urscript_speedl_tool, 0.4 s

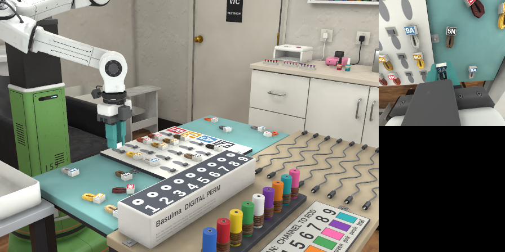R -207 412 1090, 0 100 0, -54 0 -84, 24. Base. Camera 494, 1 31 95, 100 -2 0

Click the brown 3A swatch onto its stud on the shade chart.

speedl(in_tool([0.087, -0.205, 0.001, 0.00, 0.00, 0.09]), a=5)
rq_move(255)
set_base([0.000, 0.000, 0.000])
